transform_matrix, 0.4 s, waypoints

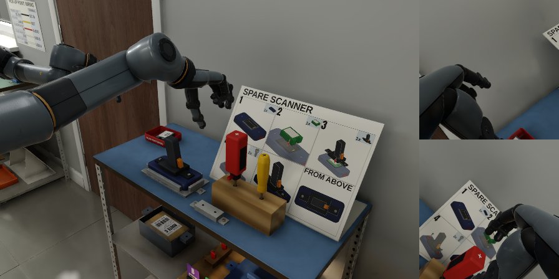R 651 -272 292, 32 -2 -95, 86 42 28, 67, tips 16 5 123, 27 88 125, 6 88 124, -13 40 67. L 545 146 235, 50 -9 -86, -86 -20 -47, 71, tips 17 13 122, 29 -105 124, 6 -43 75, -13 -40 67. Base. Camera 347 -958 610, 35 82 -46, 92 -39 0
right matrix: -0.394 0.863 0.316 0.651 0.907 0.421 -0.019 -0.272 -0.150 0.279 -0.949 0.292; gripper: 0.067; thumb: 0.016 0.005 0.123; index: 0.027 0.088 0.125; middle: 0.006 0.088 0.124; ring: -0.013 0.040 0.067
left matrix: 0.128 -0.858 0.498 0.545 -0.975 -0.200 -0.094 0.146 0.180 -0.474 -0.862 0.235; gripper: 0.071; thumb: 0.017 0.013 0.122; index: 0.029 -0.105 0.124; middle: 0.006 -0.043 0.075; ring: -0.013 -0.040 0.067
base: 0.000 0.000 0.000

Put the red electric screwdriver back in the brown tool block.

right matrix: -0.385 0.846 0.369 0.637 0.905 0.424 -0.027 -0.270 -0.179 0.323 -0.929 0.298; thumb: 0.017 0.004 0.123; middle: 0.006 0.089 0.124
left matrix: 0.129 -0.857 0.498 0.545 -0.975 -0.200 -0.093 0.146 0.179 -0.474 -0.862 0.234; gripper: 0.070; index: 0.029 -0.105 0.125
base: 0.000 0.000 0.001
